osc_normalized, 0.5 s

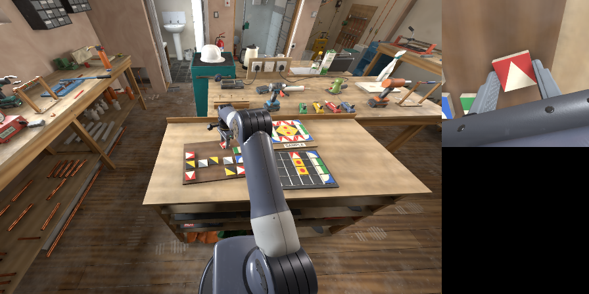R 663 124 29, 1 0 -100, 89 45 1, 47. Base. Camera 22 153 674, 69 -1 -73, -1 -100 0

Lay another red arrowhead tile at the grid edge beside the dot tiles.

[-0.007, -0.008, 0.006, 0.000, 0.000, 0.000, 0.25, 0.000, 0.000, 0.000]
